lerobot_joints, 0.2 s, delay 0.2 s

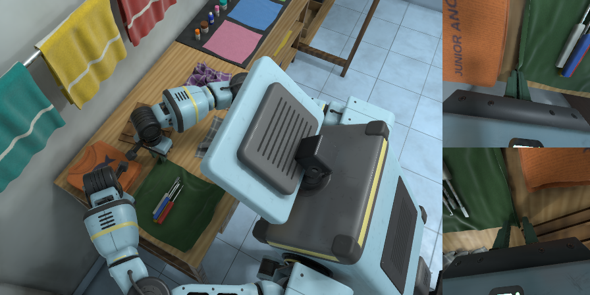R joints 133 0 -89 54 94 -95 -35, 632 2 821, 0 0 -100, 100 -3 0, 26. L joints 136 31 -91 73 96 -95 -52, 639 208 834, 1 0 -100, -100 9 -1, 2. Torso joints 230. Base. Camera 217 372 1811, 21 -43 -88, -91 -41 -2
{"right_j1.pos": 133.5, "right_j2.pos": 0.5, "right_j3.pos": -88.5, "right_j4.pos": 53.6, "right_j5.pos": 94.0, "right_j6.pos": -95.0, "right_j7.pos": -35.0, "right_grip.pos": 24, "left_j1.pos": 136.0, "left_j2.pos": 30.6, "left_j3.pos": -91.1, "left_j4.pos": 73.4, "left_j5.pos": 95.9, "left_j6.pos": -94.8, "left_j7.pos": -52.3, "left_grip.pos": 2, "t1.pos": 230.4, "forward.pos": 0.0, "left.pos": 0.0, "turn_left.pos": 0.0}

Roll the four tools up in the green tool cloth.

{"right_j1.pos": 132.5, "right_j2.pos": 0.1, "right_j3.pos": -88.7, "right_j4.pos": 52.6, "right_j5.pos": 93.3, "right_j6.pos": -94.3, "right_j7.pos": -35.2, "right_grip.pos": 24, "left_j1.pos": 136.0, "left_j2.pos": 30.6, "left_j3.pos": -91.1, "left_j4.pos": 73.3, "left_j5.pos": 95.9, "left_j6.pos": -94.8, "left_j7.pos": -52.4, "left_grip.pos": 4, "t1.pos": 230.4, "forward.pos": -0.1, "left.pos": 0.1, "turn_left.pos": 0.0}
